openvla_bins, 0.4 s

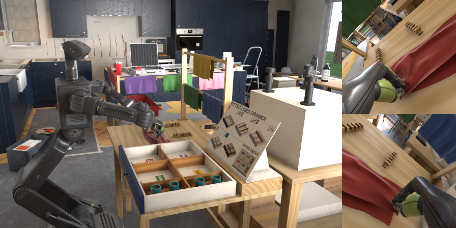R -87 136 1873, 1 96 29, 95 -10 30, 0, tips 15 41 125, 24 48 125, 7 51 125, -10 43 56, -22 42 51. L -183 114 2104, 1 96 28, -95 10 -29, 0, tips 14 -41 125, 24 -50 126, 7 -50 126, -9 -41 58, -21 -41 52. Base. Camera 717, 0 -96 -28

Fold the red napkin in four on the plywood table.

128 128 128 128 128 128 0 128 128 128 128 128 128 128 128 128 128 128 128 128 128 128 129 123 127 128 128 128 0 128 128 128 128 128 128 128 128 128 128 126 127 128 128 128 128 128 128
